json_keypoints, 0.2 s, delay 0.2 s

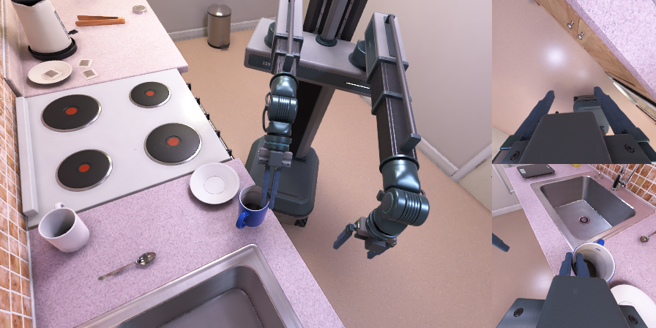R 756 -76 1030, 73 11 -67, 13 -99 -1, 9. L 775 179 953, 0 0 -100, 0 -100 0, 80. Camera 1114 -101 1634, -61 -8 -79, -25 96 10
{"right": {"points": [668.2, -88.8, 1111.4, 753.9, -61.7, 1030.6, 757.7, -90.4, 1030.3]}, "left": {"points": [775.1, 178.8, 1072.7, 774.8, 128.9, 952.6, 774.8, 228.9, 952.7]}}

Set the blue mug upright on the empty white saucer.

{"right": {"points": [661.8, -98.9, 1111.9, 748.1, -76.6, 1031.0, 750.8, -96.4, 1030.8]}, "left": {"points": [774.7, 179.0, 1072.5, 774.6, 129.0, 952.5, 774.6, 229.0, 952.6]}}
